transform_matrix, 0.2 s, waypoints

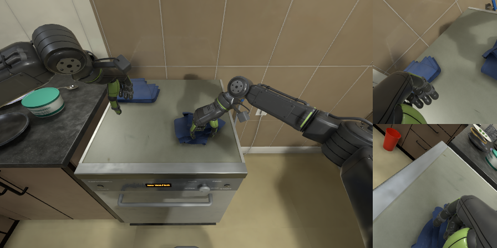R 510 -61 46, -1 1 -100, -10 100 2, 33, tips 15 14 124, 15 80 125, 7 44 74, -10 40 65, -22 39 59. L 502 191 211, -1 0 -100, -99 17 1, 57, tips 15 -11 125, 21 -83 125, 4 -83 125, -12 -83 122, -27 -85 109. Base. Head 0 46. Camera 104 1 529, 69 0 -72, 0 -100 0
right matrix: -0.995 -0.097 -0.013 0.510 -0.097 0.995 0.014 -0.061 0.012 0.015 -1.000 0.046; gripper: 0.033; thumb: 0.015 0.014 0.124; index: 0.015 0.080 0.125; middle: 0.007 0.044 0.074; ring: -0.010 0.040 0.065; little: -0.022 0.039 0.059
left matrix: -0.168 -0.986 -0.008 0.502 -0.986 0.168 0.001 0.191 0.001 0.008 -1.000 0.211; gripper: 0.057; thumb: 0.015 -0.011 0.125; index: 0.021 -0.083 0.125; middle: 0.004 -0.083 0.125; ring: -0.012 -0.083 0.122; little: -0.027 -0.085 0.109
base: 0.000 0.000 0.000
head: 0.000 0.801

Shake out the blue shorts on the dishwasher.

right matrix: -0.994 -0.106 -0.015 0.510 -0.106 0.994 0.013 -0.062 0.013 0.015 -1.000 0.040; gripper: 0.015; thumb: 0.016 0.031 0.122; index: 0.016 0.063 0.123; middle: 0.007 0.044 0.072; ring: -0.010 0.040 0.064; little: -0.021 0.039 0.057
left matrix: -0.168 -0.986 -0.008 0.502 -0.986 0.168 0.002 0.191 0.000 0.008 -1.000 0.211; ring: -0.012 -0.084 0.122
